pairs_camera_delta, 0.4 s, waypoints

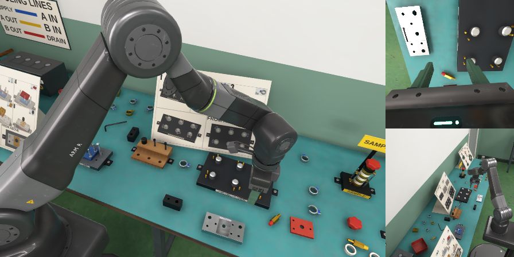R 177 178 712, -6 73 68, 28 -64 71, 66. Base. Camera 716, 5 -73 -68

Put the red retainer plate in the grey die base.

position x=+143 y=+54 z=-20 rotation rx=-0.2 ry=-0.1 rz=-0.6 | base forward=+0 left=+0 turn_left=+0.0
